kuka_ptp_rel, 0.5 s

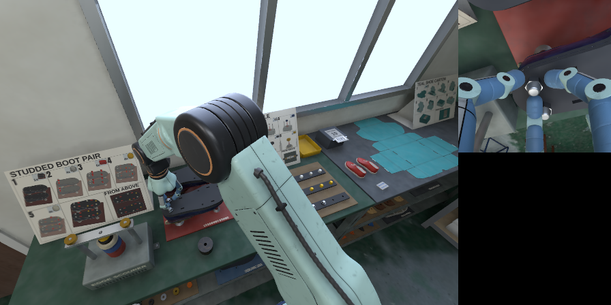R joints -26 40 86 -3 49 166, 507 250 149, 0 1 -100, -75 -66 -1, 24, tips 0 -20 146, 17 10 146, -17 10 146. Torso joints 309. Base. Camera 47 181 767, 69 -26 -68, -35 -94 0

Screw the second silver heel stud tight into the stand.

PTP_REL {A1 -0.03, A2 -0.24, A3 -0.43, A4 0.00, A5 1.02, A6 -56.80}
GRIP(27.2)
SET_thumb({thumb_x 0.0, thumb_y -0.9, thumb_z -0.3})
SET_middle({middle_x -0.9, middle_y 0.8, middle_z 0.9})
